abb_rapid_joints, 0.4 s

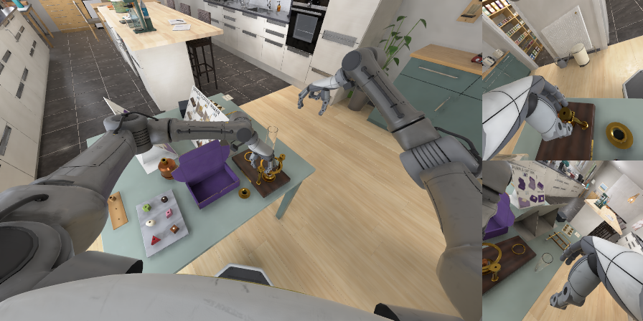R joints 62 40 -33 76 77 -77 -20, 783 -198 335, 0 0 -100, 55 84 0, 74, tips 11 6 134, 25 96 136, 7 96 135, -11 43 72. L joints 64 37 -74 101 89 -53 -30, 570 -14 155, -1 3 -100, 16 99 3, 36, tips 14 -25 134, 26 -77 136, 7 -76 135, -11 -44 71. Torso joints 823. Base. Camera 133 11 736, 62 9 -78, 14 -99 0
T_ROB_R: MoveAbsJ [62.1,40.0,-33.1,76.4,77.4,-77.4,-20.4], vmax, fine, tool0;
T_ROB_R: g_MoveTo 73.6;
T_ROB_R: Set_thumb [11.3,6.0,134.1];
T_ROB_R: Set_index [25.4,95.8,135.6];
T_ROB_R: Set_middle [6.6,95.8,135.1];
T_ROB_R: Set_ring [-10.7,43.3,71.6];
T_ROB_L: MoveAbsJ [64.4,36.8,-73.6,100.6,88.8,-52.7,-29.9], vmax, fine, tool0;
T_ROB_L: g_MoveTo 35.5;
T_ROB_L: Set_thumb [14.3,-24.9,134.1];
T_ROB_L: Set_index [25.5,-76.7,135.7];
T_ROB_L: Set_middle [6.7,-76.5,135.4];
T_ROB_L: Set_ring [-10.7,-43.8,70.6];
Set_torso [823.0];
Set_base [0.0,0.0,0.0];

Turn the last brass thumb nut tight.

T_ROB_R: MoveAbsJ [62.2,40.0,-33.1,76.2,77.4,-77.4,-20.5], vmax, fine, tool0;
T_ROB_R: Set_index [25.3,95.9,135.6];
T_ROB_R: Set_middle [6.6,96.3,135.1];
T_ROB_R: Set_ring [-10.7,43.3,71.9];
T_ROB_L: MoveAbsJ [49.8,35.3,-68.4,113.6,37.5,-62.0,37.1], vmax, fine, tool0;
T_ROB_L: g_MoveTo 35.4;
T_ROB_L: Set_thumb [14.7,-25.0,134.1];
T_ROB_L: Set_index [25.6,-76.4,135.7];
T_ROB_L: Set_middle [6.7,-76.5,135.3];
T_ROB_L: Set_ring [-10.7,-43.8,70.7];
Set_torso [822.2];
Set_base [0.0,0.1,0.0];
